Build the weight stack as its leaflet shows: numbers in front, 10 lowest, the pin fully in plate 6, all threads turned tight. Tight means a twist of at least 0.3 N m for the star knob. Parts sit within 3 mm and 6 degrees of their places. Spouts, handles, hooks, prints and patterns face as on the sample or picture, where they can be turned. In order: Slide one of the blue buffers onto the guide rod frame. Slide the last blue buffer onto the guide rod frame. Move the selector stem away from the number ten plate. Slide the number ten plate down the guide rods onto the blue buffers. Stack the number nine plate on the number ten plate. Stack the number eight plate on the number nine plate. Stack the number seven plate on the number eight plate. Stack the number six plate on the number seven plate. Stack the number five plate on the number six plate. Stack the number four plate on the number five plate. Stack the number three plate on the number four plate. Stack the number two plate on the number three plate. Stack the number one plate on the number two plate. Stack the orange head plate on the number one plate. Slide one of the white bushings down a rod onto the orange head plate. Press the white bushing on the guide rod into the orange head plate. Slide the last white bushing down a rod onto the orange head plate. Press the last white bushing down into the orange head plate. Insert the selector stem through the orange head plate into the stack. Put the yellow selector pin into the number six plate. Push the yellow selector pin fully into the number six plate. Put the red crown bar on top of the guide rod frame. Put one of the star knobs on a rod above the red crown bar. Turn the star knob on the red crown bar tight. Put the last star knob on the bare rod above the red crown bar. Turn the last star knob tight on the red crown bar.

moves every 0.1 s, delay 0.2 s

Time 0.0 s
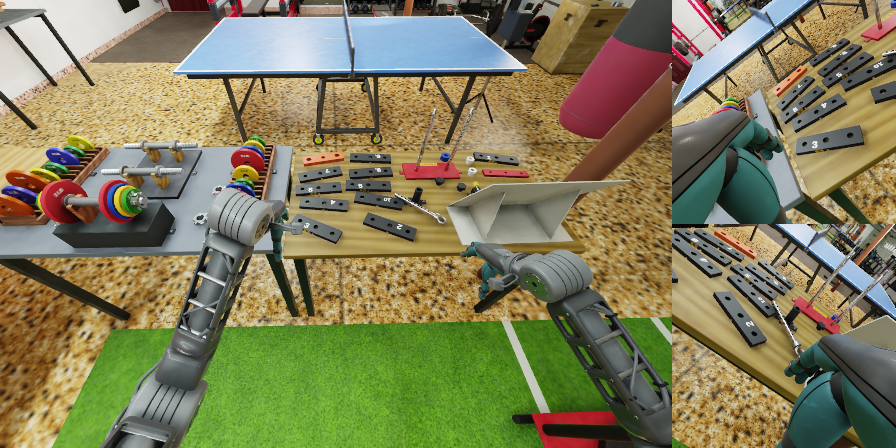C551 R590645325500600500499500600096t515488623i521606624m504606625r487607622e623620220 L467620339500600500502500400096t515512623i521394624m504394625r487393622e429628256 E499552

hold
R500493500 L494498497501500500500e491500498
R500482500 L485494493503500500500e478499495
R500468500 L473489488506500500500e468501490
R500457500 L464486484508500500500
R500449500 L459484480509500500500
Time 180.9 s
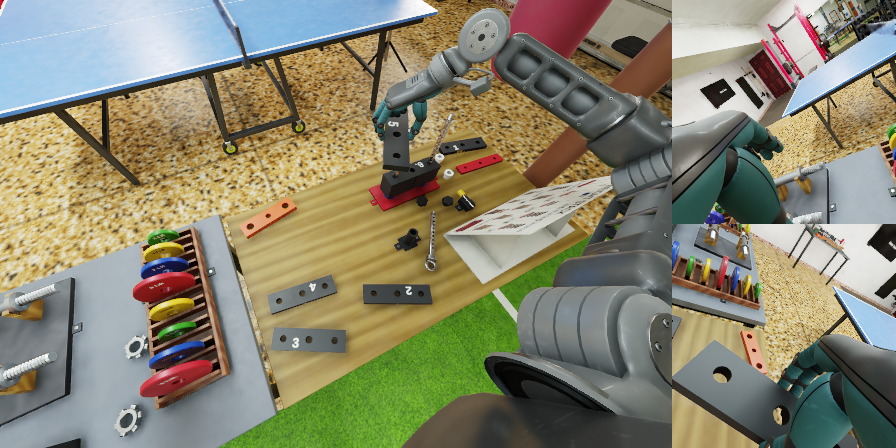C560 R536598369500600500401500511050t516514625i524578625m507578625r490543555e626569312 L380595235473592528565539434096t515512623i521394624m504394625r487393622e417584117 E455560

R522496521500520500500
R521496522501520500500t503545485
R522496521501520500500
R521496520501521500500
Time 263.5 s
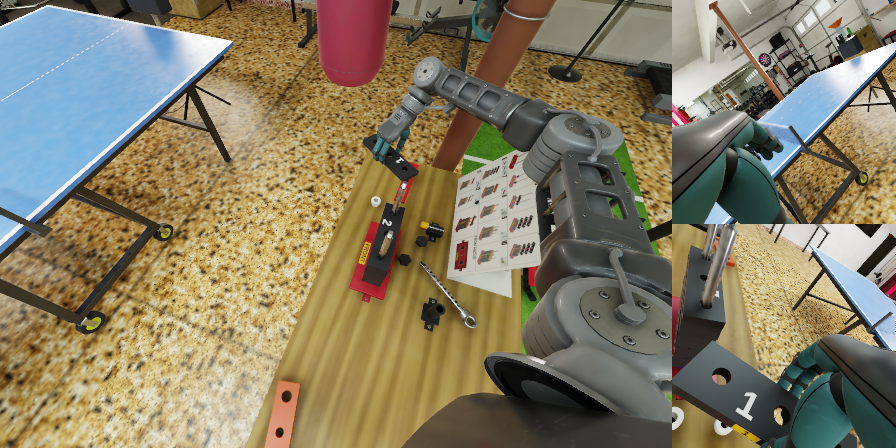C560 R541637392500600500416500446050t515514624i524578625m507578625r490542556e599575331 L380596235473592528565539434096t515512623i521394624m504394625r487393622e417585117 E455560

R498475486500481500500
R498475486500480500500
R498475486499480500500
R498475486499480499500
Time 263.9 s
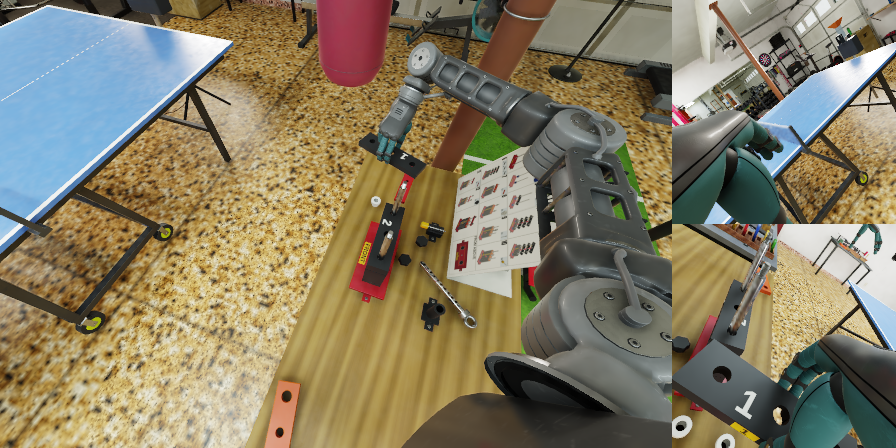C560 R541627385500600500437500423050t517513624i524578625m507578625r489543556e599573331 L380596235473592528565539434096t515512623i521394624m504394625r487393622e417585117 E455560

R498475486500480499500
R498475485500480500500
R499475485500480500500t503545485e498493501
R499475486500481500500e498493501
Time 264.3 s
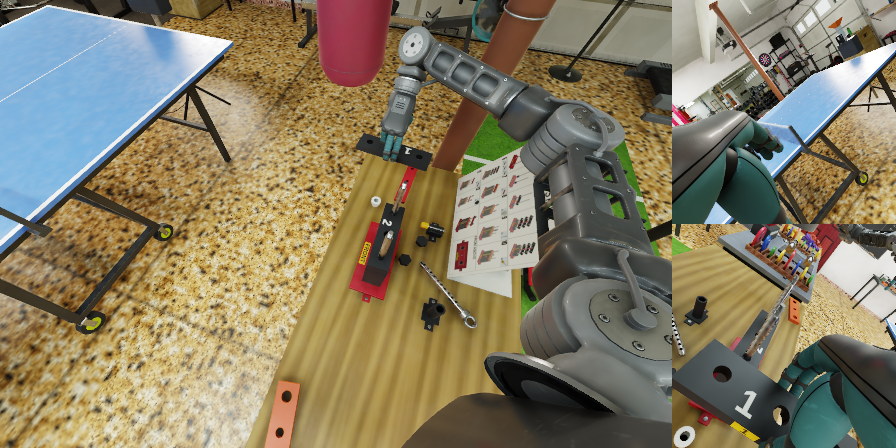C560 R540618378500600500462500408050t517513624i524578625m507578625r489543556e597571332 L380596235473592528565539434096t515512623i521394624m504394625r487393622e417585117 E455560

R499476487500482500500e498488502
R498479488500483500500e498481501 Le500500499
R498480488500484500500e499472500 Le500499499
R499480488500484500500e500470498
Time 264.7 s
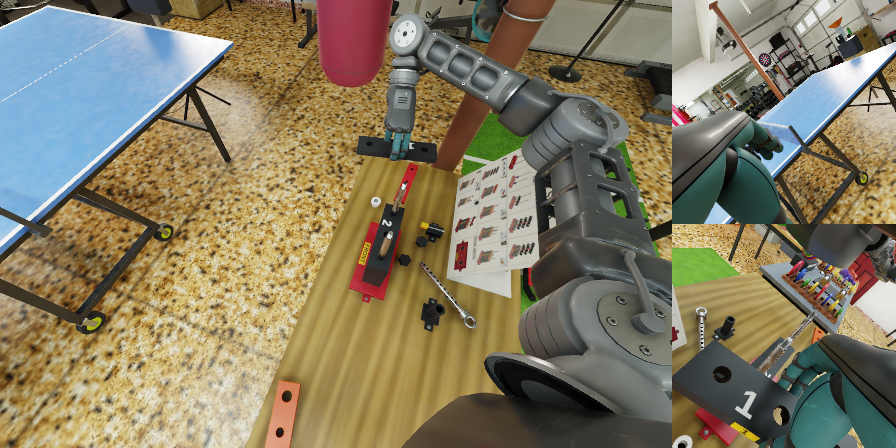C560 R539610372500600500487500401050t516513624i524578625m507578625r489543556e597569332 L380597235473592528565539434096t515512623i521394624m504394625r487393622e418586117 E455560

R499479487500483500500e498468498
R498480485500482500500e499469496
R498481483500481500500e498470496
R498483481500480500500e499473495
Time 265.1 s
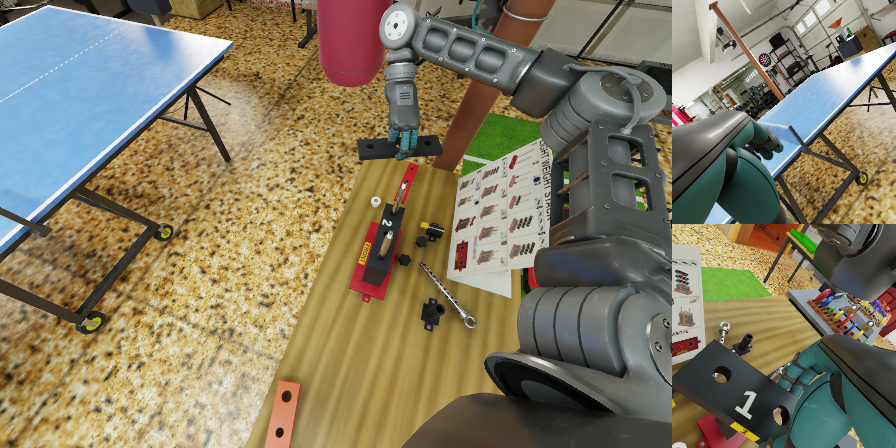C560 R539605367500600500508500400050t516513624i524578625m507578625r489543556e596558332 L380597235473592528565539434096t515512623i521394624m504394625r487393622e418585117 E455560

R498485480500480500500t502545485e499477495
R497488478500480500500e499480495
R497490477500480500500e500483495
R497493476500480500500e501486495
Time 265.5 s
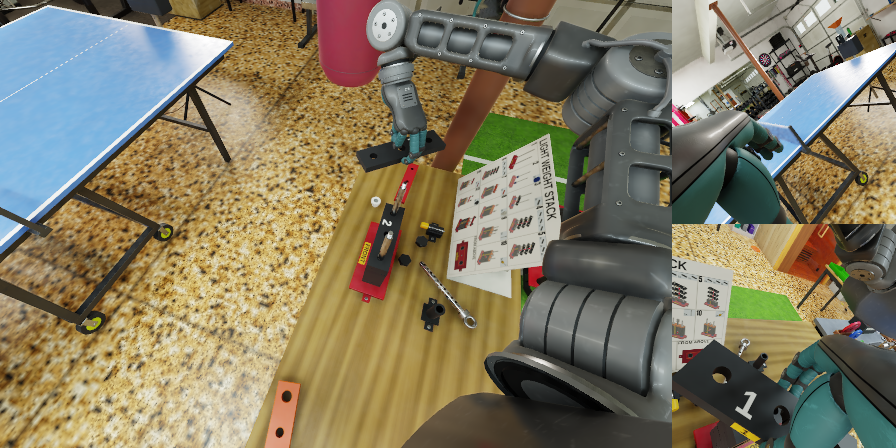C560 R538599358500600500538500408050t515513624i524578625m507578625r489543556e596547330 L380597235473592528565539434096t515512623i521394624m504394625r487393622e418585117 E455560

R498494476500480500500e501489496
R498495475500480500500e502491496
R497496475500480500500e501492497
R497497474500480500500e500493497
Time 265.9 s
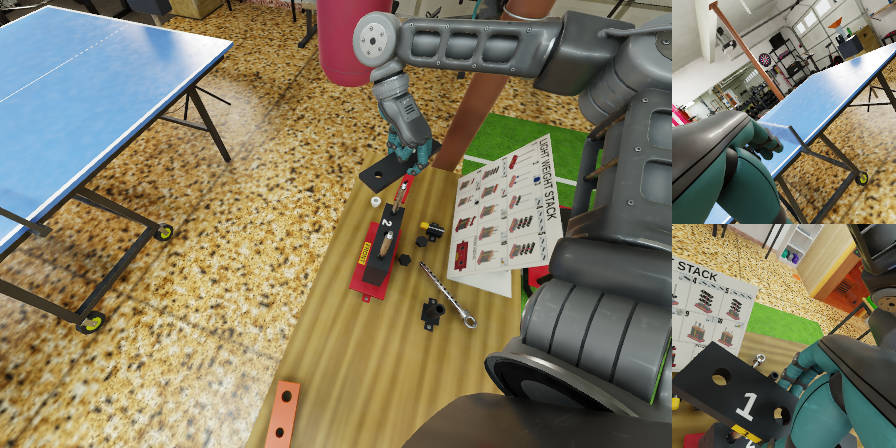C560 R537598348500600500563500422050t514514624i524578625m507578625r489543556e597542328 L380597235473592528565539434096t515512623i521394624m504394625r487393622e418585117 E455560

R497496474500480500500e498494498
R498496475500480500500e499494498
R498496476500481500500e498493498
R498499478500483500500e498496499
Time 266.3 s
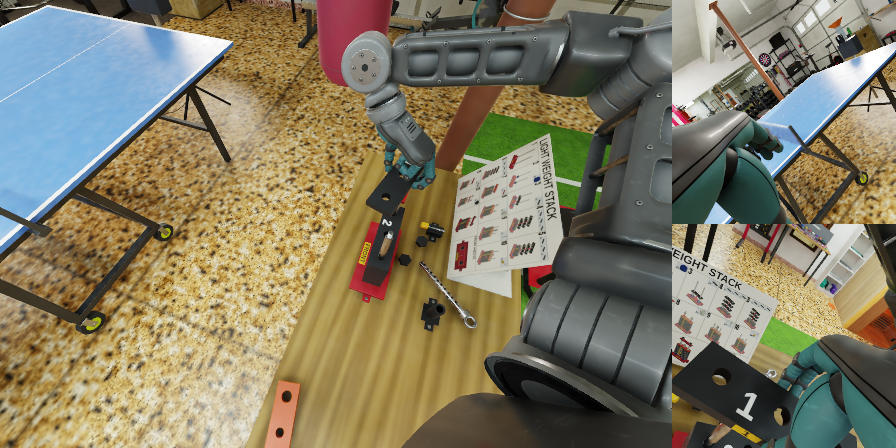C560 R536598339500600500580500440050t514514624i524578625m507578625r489543556e597539327 L380597235473592528565539434096t515512623i521394624m504394625r487393622e418585117 E455560

R498503482500486500500e498503502
R499509489499491500500e498509504
R499512495499496500500t505545485e499513505
R500508499e500509503
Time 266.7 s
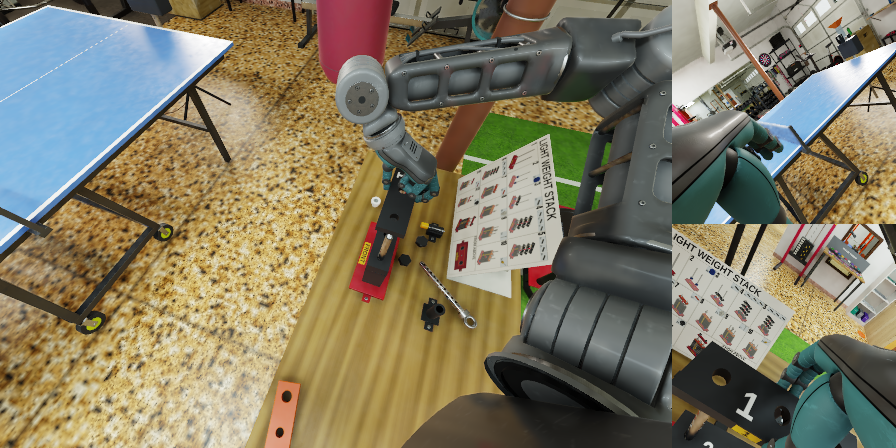C560 R535599329500600501592500462050t514514624i524578625m507578625r489543556e596538327 L380597235473592528565539434096t515512623i521394624m504394625r487393622e418585117 E455560

hold
hold
R500496501
hold
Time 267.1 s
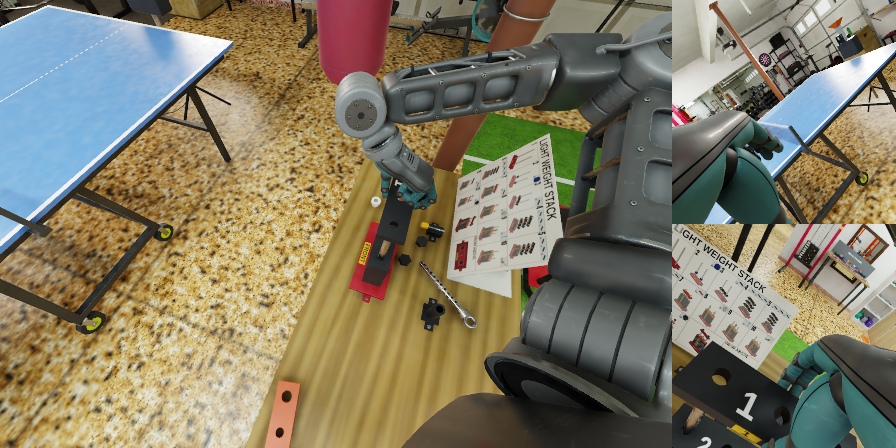C560 R535603328500600500594500465050t514514624i524578625m507578625r489543556e596541328 L380597235473592528565539434096t515512623i521394624m504394625r487393622e417585117 E455560

hold
R500496501
Rt506545485
hold
R500496501
hold
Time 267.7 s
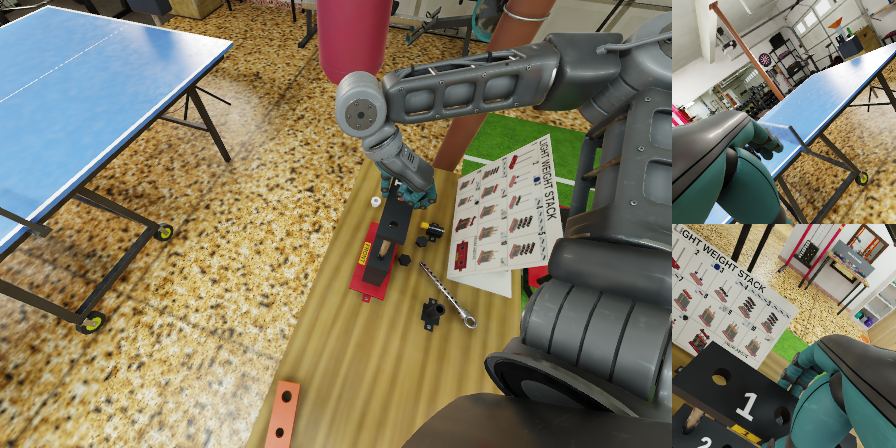C560 R535603328500600500594500465050t515514624i524578625m507578625r489543556e596541328 L380597235473592528565539434096t515512623i521394624m504394625r487393622e418585117 E455560

hold
R500498501
R500500501
R500502501500499501500
R501502500
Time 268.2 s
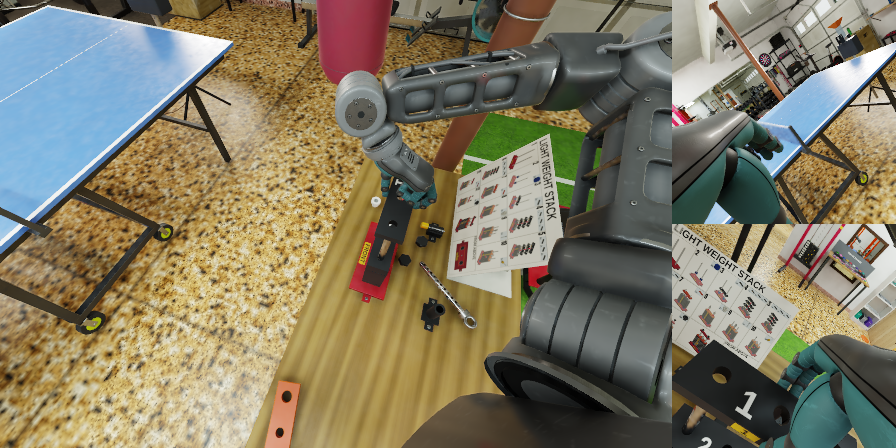C560 R535603328500600500594500465050t516513624i524578625m507578625r489543556e596541328 L380597235473592528565539434096t515512623i521394624m504394625r487393622e418585117 E455560

R501502500
R501503500500500501500e502507501
R500503501e501509502
R500503501500499501500e502507501
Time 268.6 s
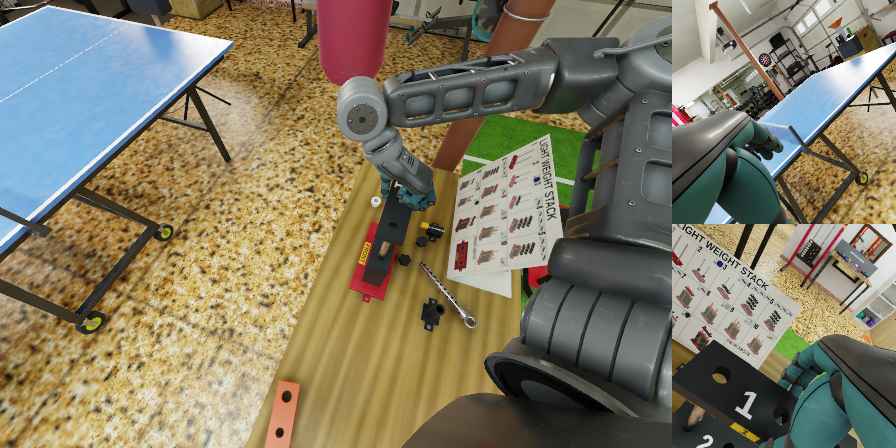C560 R535605328499600500594500466050t516513624i524578625m507578625r489543556e596543328 L380597235473592528565539434096t515512623i521394624m504394625r487393622e417585117 E455560

R500502500
R501502500
R500502501
R500503501
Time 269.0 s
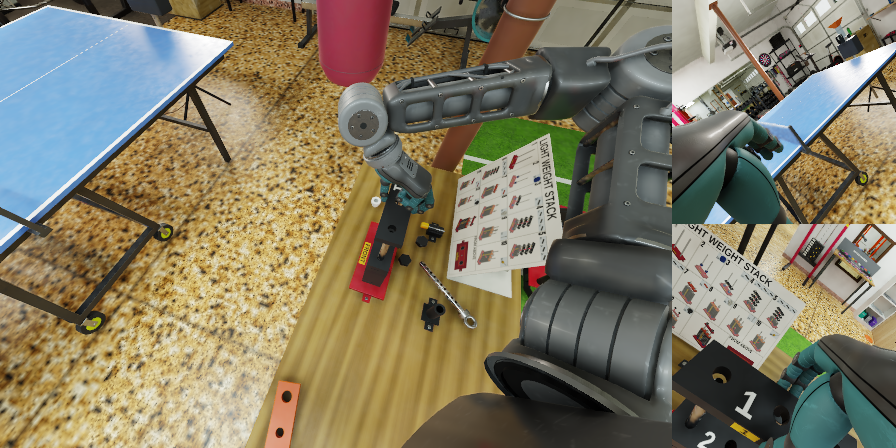C560 R535608328498600499594501467050t516513624i524578625m507578625r489543556e597545329 L380597235473592528565539434096t515512623i521394624m504394625r487393622e417585117 E455560

R500503501
R500502501
R500502501
R500502501
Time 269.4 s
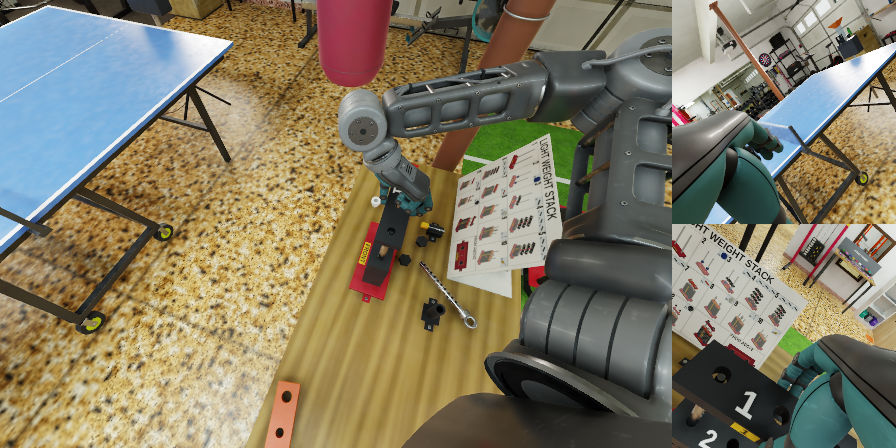C560 R535610328498600500594501467050t516513624i524578625m507578625r489543556e597546329 L380597235473592528565539434096t515512623i521394624m504394625r487393622e417585117 E455560

R500503500
R500502500500500501500
R500500501t503545485e501507501
Re501506501
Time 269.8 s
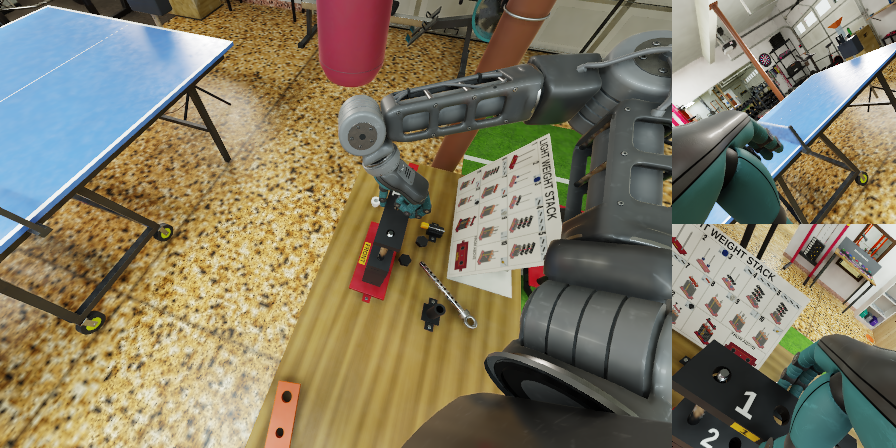C560 R535612328498600499594501467050t516513624i524578625m507578625r489543556e597547330 L380597235473592528565539434096t515512623i521394624m504394625r487393622e417585117 E455560

hold
hold
R500508501
R500521501
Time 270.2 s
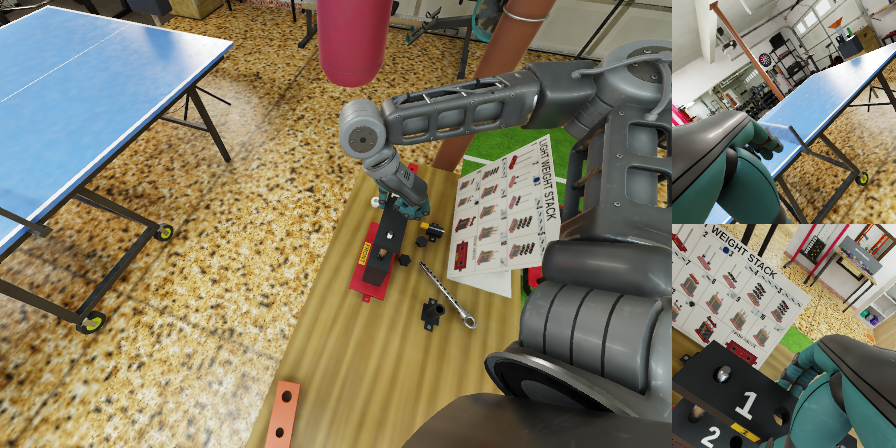C560 R535614328498600499594502467050t516513624i524578625m507578625r489543556e597549330 L380597235473592528565539434096t515512623i521394624m504394625r487393622e418585117 E455560

R500536501
R500543501e491519506
R500543501e492521506
R500536500
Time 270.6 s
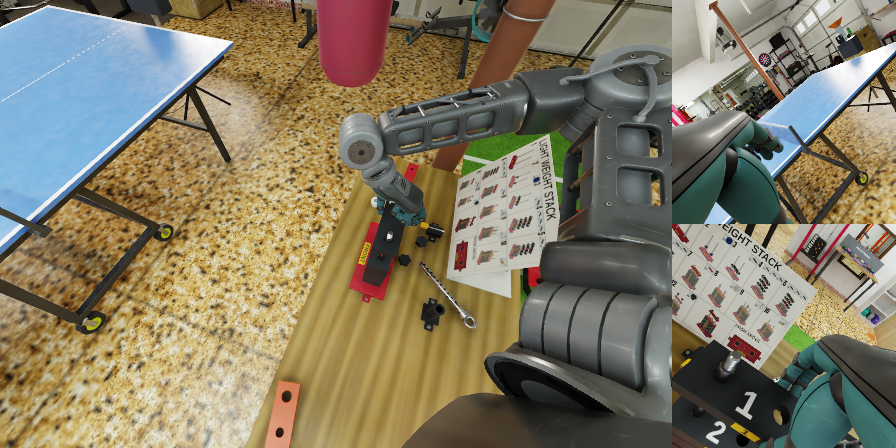C560 R535623328498600499594502467050t516514624i524578625m507578625r489543556e596551331 L380597235473592528565539434096t515512623i521394624m504394625r487393622e418585117 E455560

R500524501
R500515501500500500500
R500508501e498508501
R500505500e501509500
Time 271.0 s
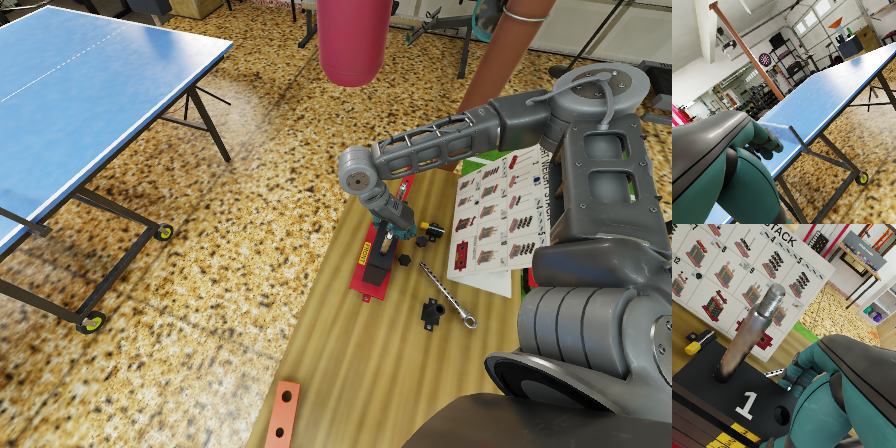C560 R535639328498600499594502466050t515514624i524578625m507578625r489543556e593557333 L380597235473592528565539434096t515512623i521394624m504394625r487393622e418585117 E455560

R500502501
hold
R500500500
hold
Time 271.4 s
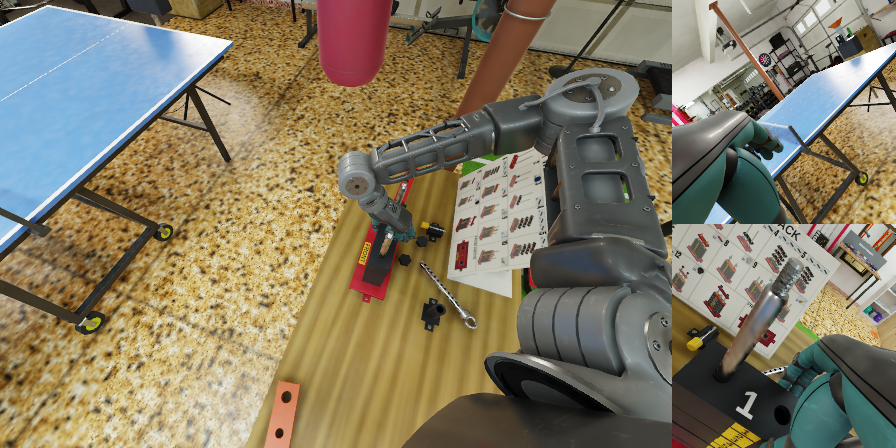C560 R535641328498600499594502466050t515514624i524578625m507578625r489543556e592559334 L380596235473592528565539434096t515512623i521394624m504394625r487393622e417585117 E455560

E503500
E519505
E548513
E580521
E601527
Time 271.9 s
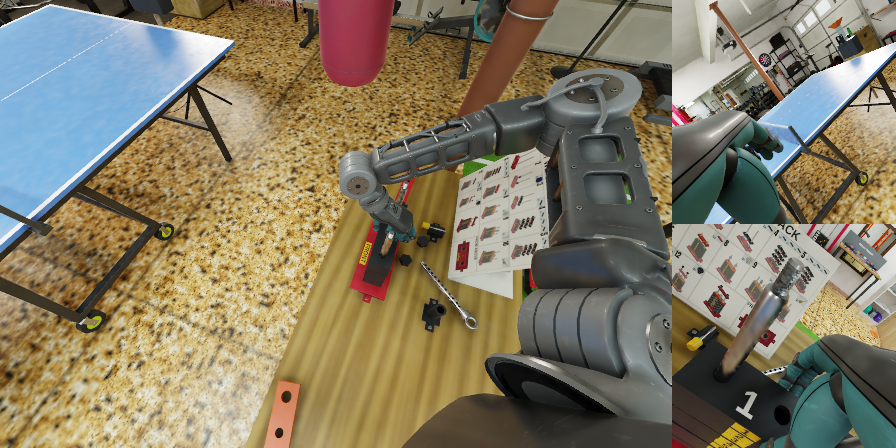C560 R535641328498600499594502466050t515513624i524578625m507578625r489543556e593559333 L380596236473592528564539434096t515512623i521394624m504394625r487393622e417584117 E455560

E600527
E577521
hold
hold
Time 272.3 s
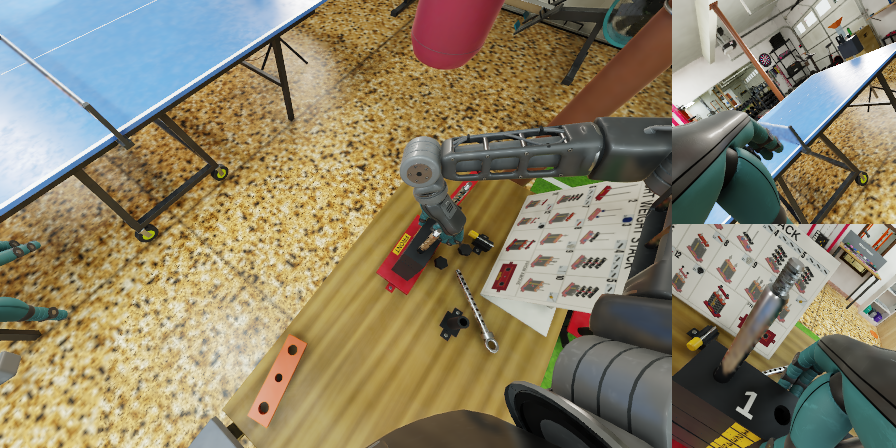C564 R562640314498600500579502439050t515513624i524578625m507578625r489543556e618558302 L386595273483592535541539418096t515512623i521394624m504394625r487393622e385583150 E473565

hold
hold
hold
hold
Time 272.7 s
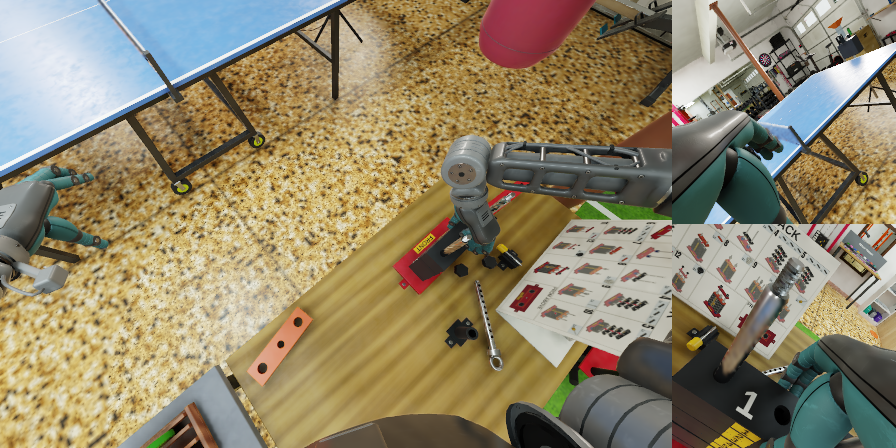C568 R577639301498600500565502424050t515513624i524578625m507578625r489543556e629557277 L396594297490592538523539411096t515512623i521394624m504394625r487393622e370583176 E485568

hold
R500497500
hold
hold
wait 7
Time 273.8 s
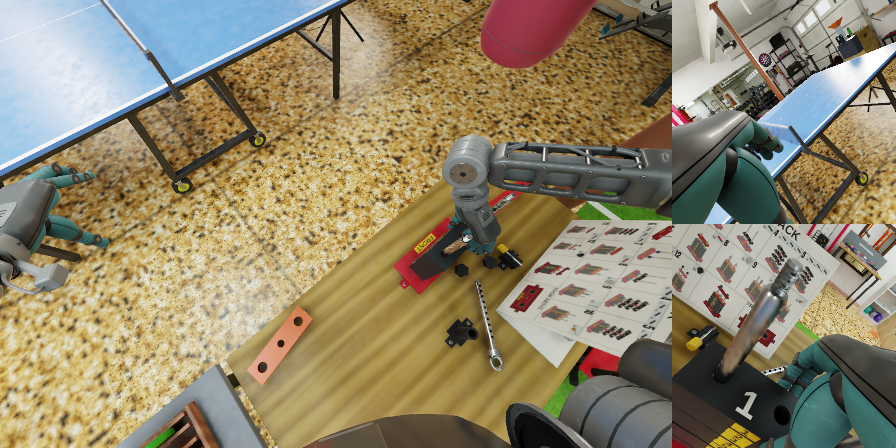C568 R577639300498600500565502424050t515513624i524578625m507578625r489543556e629557277 L396594297491592538523539411096t515512623i521394624m504394625r487393622e370582177 E485568

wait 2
R500500500t501537490i498482497m499482494
Rt500515498i499493499m500493498
Rt500499500i500501500m500501500
Rt500497500i500503500m500503500
Rt500496500i500505500m500504500
Rt500492499i500509500m500509500r500498504
Rt500496500i500505500m500505500r501497506
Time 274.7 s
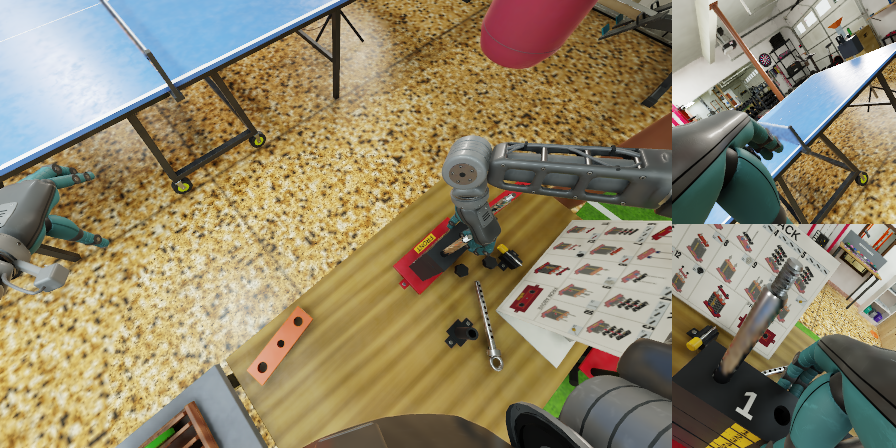C568 R577639300498600500565502424054t515511625i524580625m507580625r489543556e629557277 L396594298491592538523539411096t515512623i521394624m504394625r487393622e370583177 E485568

Rt500499500i500501500m500501500r501497507
R500499500t500497500i500503500m500504500r500499506
R500490501t500497500r500500504
R501479501i500504500m500505500
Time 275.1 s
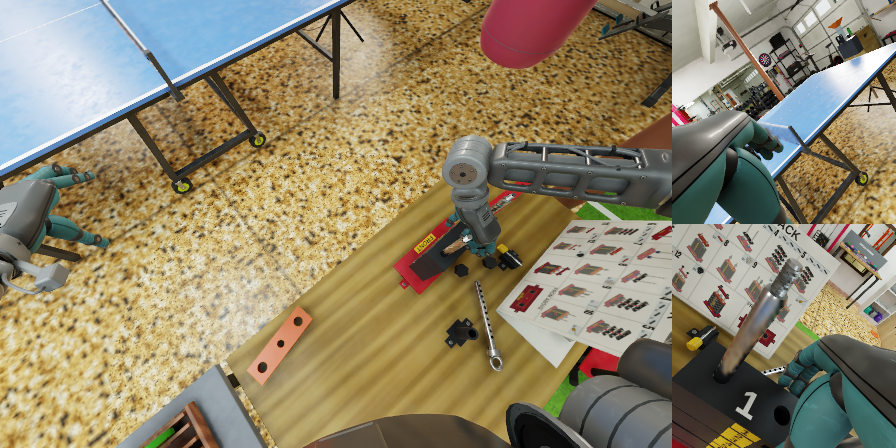C568 R577639300498600500565502424066t515506624i524587625m507586625r490540562e629557277 L396594298491592538523539411096t515512623i521394624m504394625r487393622e370583177 E485568

R501464500t500496500i500504500m500504500
R501452500t500497500r500500501
R500447500500499499500e504487492
R500448500500498499500i500501500e501482494
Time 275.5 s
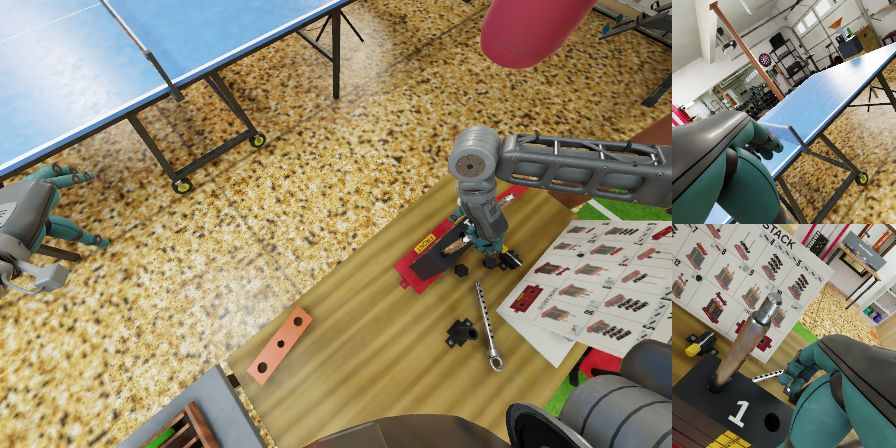C568 R577634301498600500565502424073t515503624i524590625m507591625r490540565e631556275 L396594298491592538523539411096t515512623i521394624m504394625r487393622e370583177 E485568

R495448498e497472496
R487448493499498500500e491464499
R474457486499497500500e483460505
R462471480e476464512
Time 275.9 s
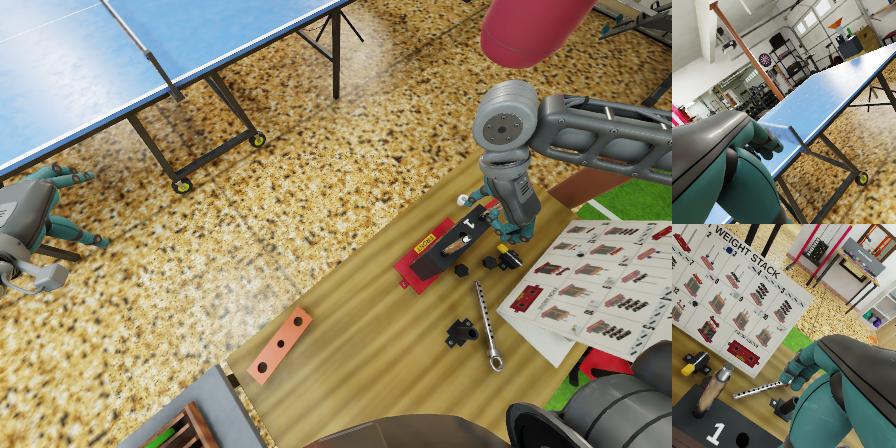C568 R576610300498600501566502425078t515500624i524593625m507593625r490540566e632549271 L396594298491592538523539411096t515512623i521394624m504394625r487393622e370583177 E485568

R453487475500498499500e469469519
R449497473500498500500e463474522
R448505472499498500500e459478524
R449511473499498500500e455482525
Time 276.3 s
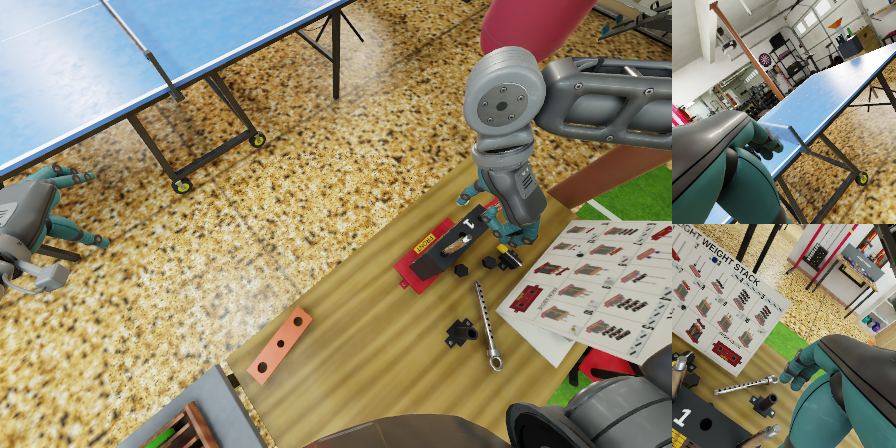C568 R565597294498600500568501427078t515500624i524593625m507593625r490540566e623534276 L396594298491592538523539411096t515512623i521394624m504394625r487393622e370583177 E485568

R450517474e452486525
R452523474500498501500e449492525
R454529475e448499524
R456533476499498501500e446505523
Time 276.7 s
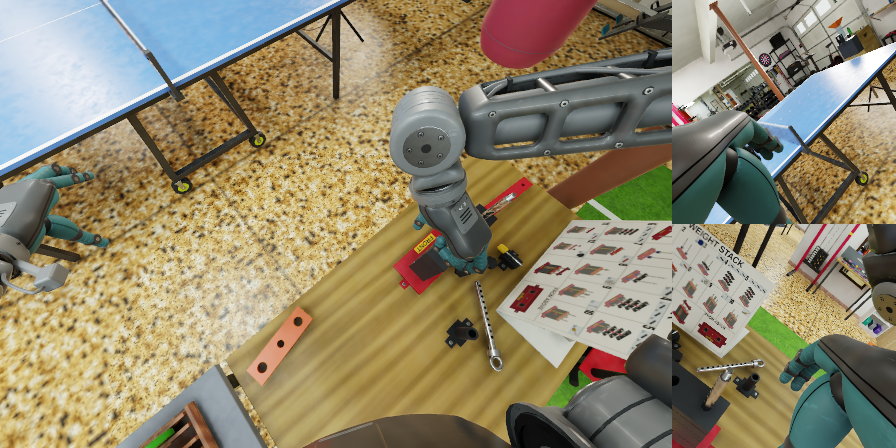C568 R542600282500600500571500429078t515500624i524593625m507593625r490540566e605526285 L396594298490592538523539411096t515512623i521394624m504394625r487393622e369582177 E485568

R457536478499498501500e444510521
R457536478500498501500e443514518
R458537478500498501500e443517514
R458537478e444520510
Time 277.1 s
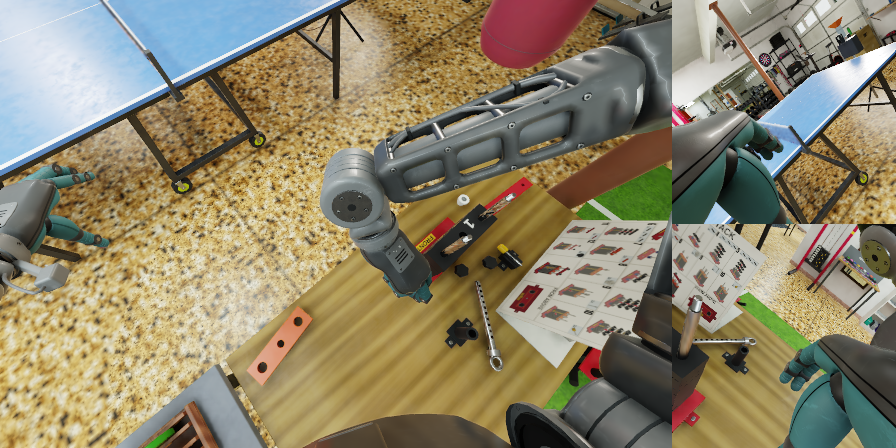C568 R524612273500600500573500431078t515500624i524593625m507593625r490540566e582526295 L396594298490592538523539411096t515512623i521394624m504394625r487393622e370582177 E485568

R458537478500498501500e448532511
R458536478500498501500e455548512
R459536477e458551508
R460536478500498501500e457544500
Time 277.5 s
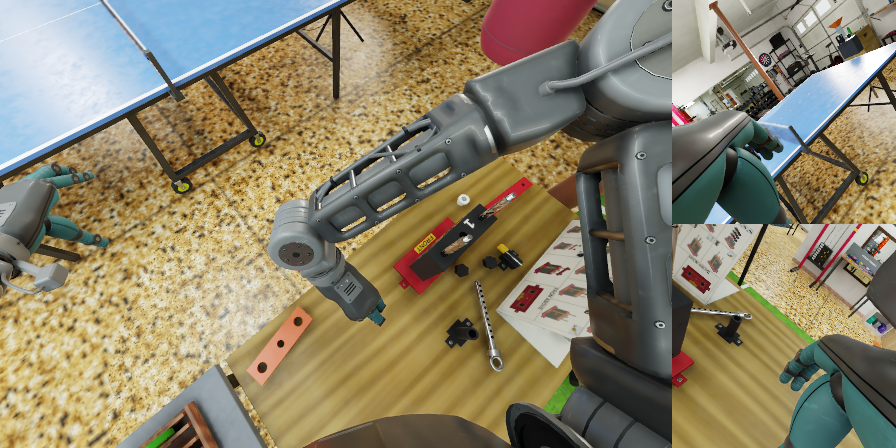C568 R507627264500600501574500433078t515500624i524593625m507593625r490540566e559535300 L396594298490592538523539411096t515512623i521394624m504394625r487393622e369582177 E485568

R459536478500498501500e458548495
R459536478500498501500e463559493
R459535478500498500500e468566488
R459535478e470566481
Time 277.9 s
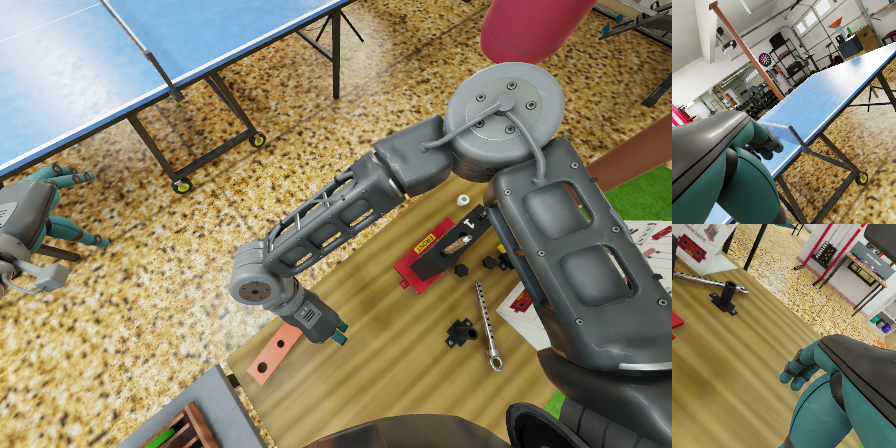C568 R490642255500600500576500435078t515500624i524593625m507593625r490540566e541555301 L396594298490592538523539411096t515512623i521394624m504394625r487393622e370582177 E485568

R460535479500498501500e472563475
R462534480e474558470
R468529483e478546470
R475522486501499500500e482535472
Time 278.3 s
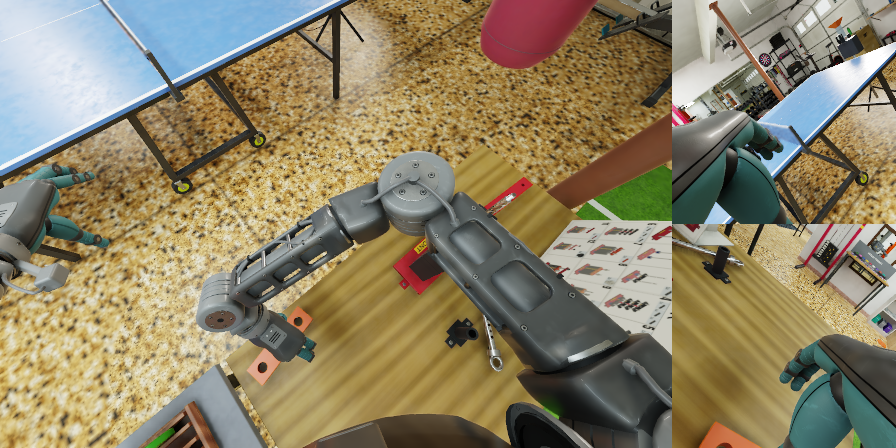C568 R474656246501600500578499437078t515500624i524593625m507593625r490540566e528582293 L396594298490592538523539411096t515512623i521394624m504394625r487393622e370582177 E485568

R485513493e490520482
hold
R499501501
hold
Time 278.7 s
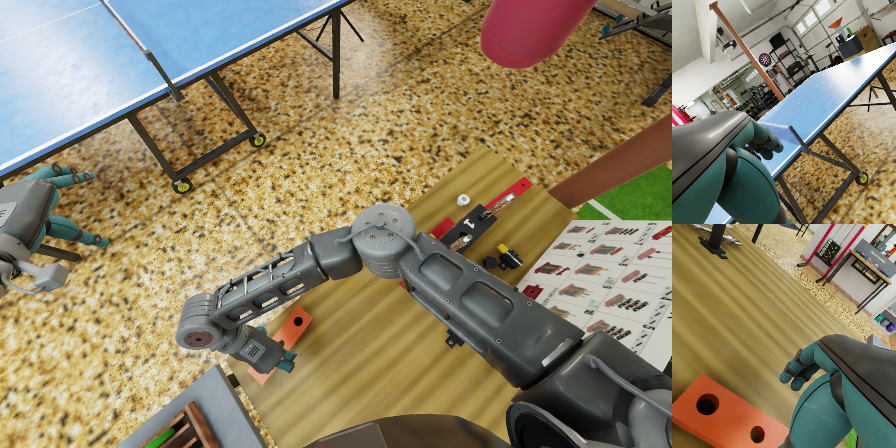C568 R463666240501600500579499438078t515500624i524593625m507593625r490540566e521597283 L396594297490592538523539411096t515512623i521394624m504394625r487393622e370582177 E485568

Rt500502500i500499500m500499500
R501507500t500506500i500498500m499498500e503509497
R501519500t501517501i500492501m499492500r500501498e505523490
R501528499499500500500t500507500i500496500m500496500r500500499e505530485
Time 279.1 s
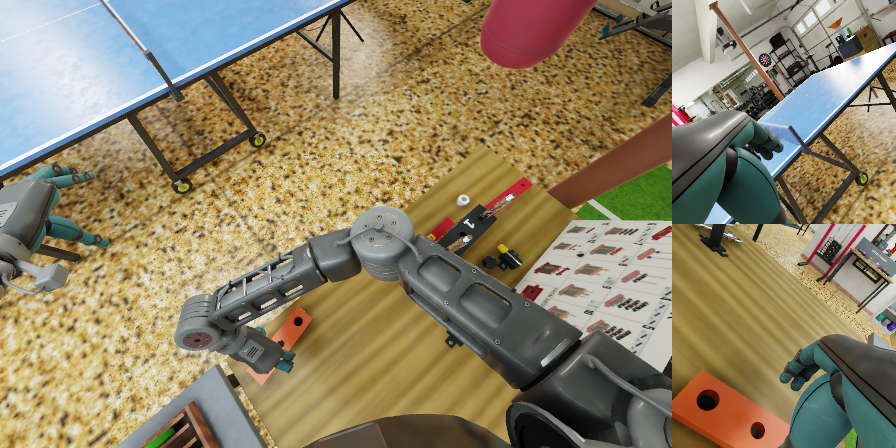C568 R463666240500600500579500438078t515500624i524593625m507593625r490540566e520597282 L396594298491592538523539411096t515512623i521394624m504394625r487393622e370583177 E485568

R500530498t501518499i499490500m500490499r500500498e505527485
R500526500500500501500t499493499i500501499m500502500r500500501e505523486
R500522500i500503500m500503500e504520486
R500515500t499488500e504515488
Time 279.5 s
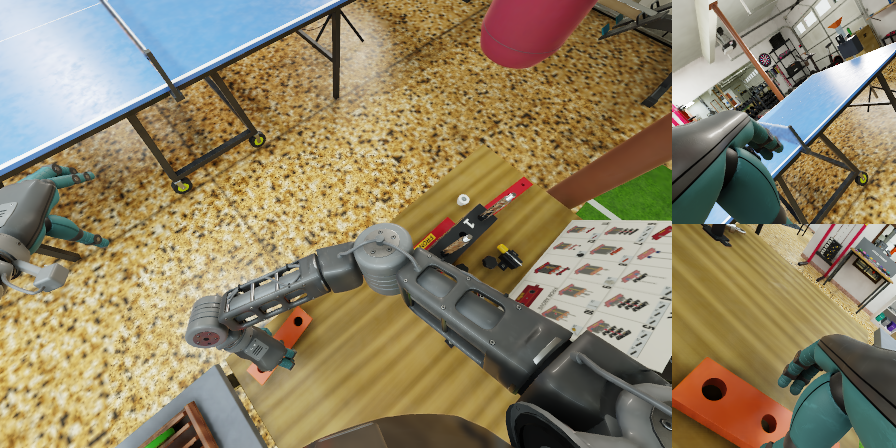C568 R463675240501600499579499438058t516513625i523586626m506586625r490540565e522606278 L396594297491592538523539411096t515512623i521394624m504394625r487393622e370582177 E485568

R500508500e502511492
R500503500e502506496
hold
hold
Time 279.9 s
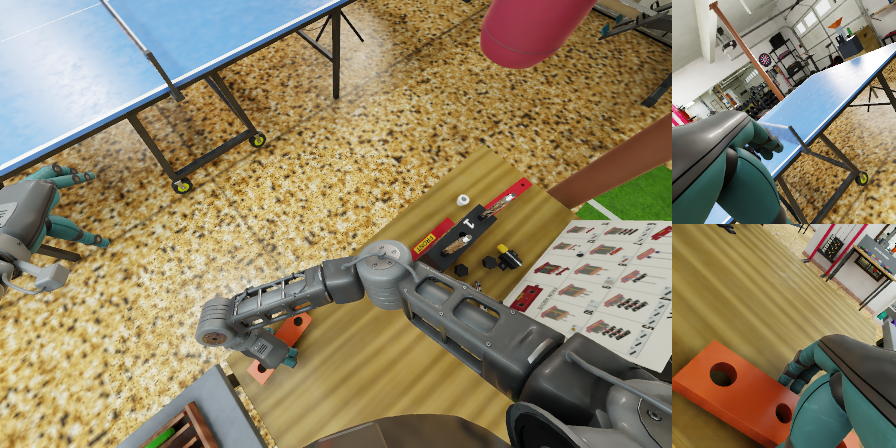C568 R463682240500600500579500438068t515506624i524589626m506589625r490541566e524613273 L396594298491592538523539411096t515512623i521394624m504394625r487393622e370583177 E485568

Rt500502500m500499500
Rt500506500i500496500m500495500
hold
Rt500505500i500496500m500495500
Rt500505500i500496500m500495500
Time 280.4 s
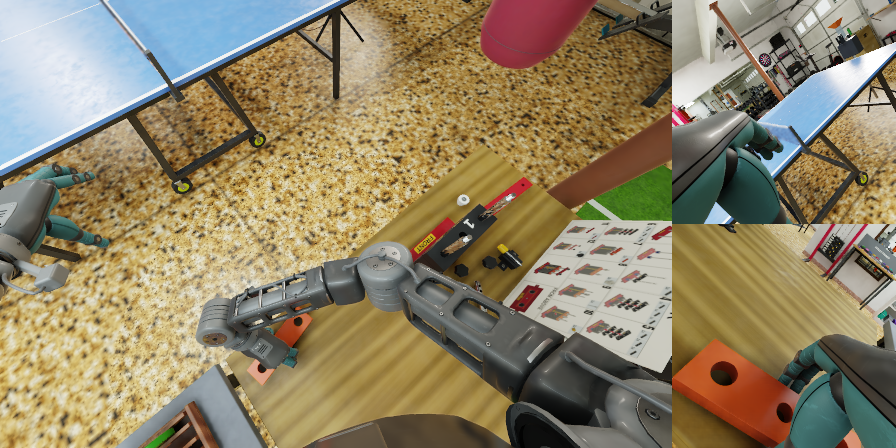C568 R463682240500600500579500438064t515508624i523587626m506586625r490541566e524614272 L396594298491592538523539411096t515512623i521394624m504394625r487393622e370583177 E485568

Ri500496500m500495500
Rt500504500i500496500m500495500
Rt500499500i500495500m500501500
Ri500495500m500501500
Rt501510499m500495499
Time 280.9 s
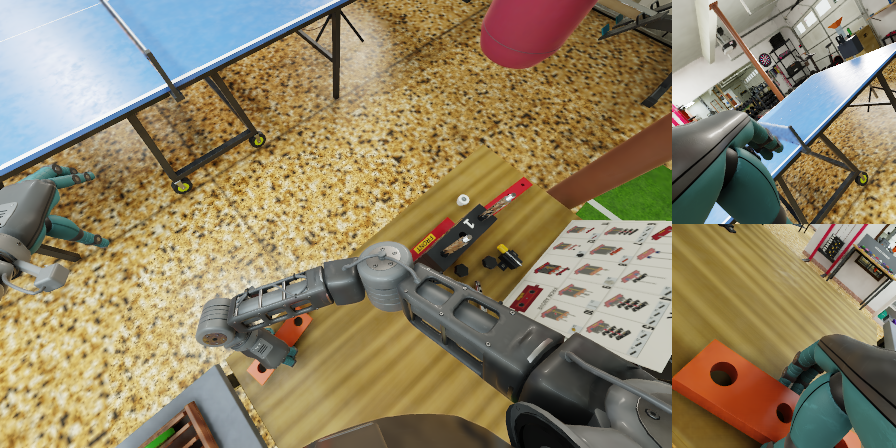C568 R463682240500600500579500438054t515512624i524581626m506582625r490541566e524614272 L396594298491592538523539411096t515512623i521394624m504394625r487393622e370583177 E485568

Rt502528495i499488498m500486497r500500497
Rt504542488i498479496m500479494
Rt504543486i498477495m499479493r500500497
Rt504543485i498476494m499477493r500500497
hold
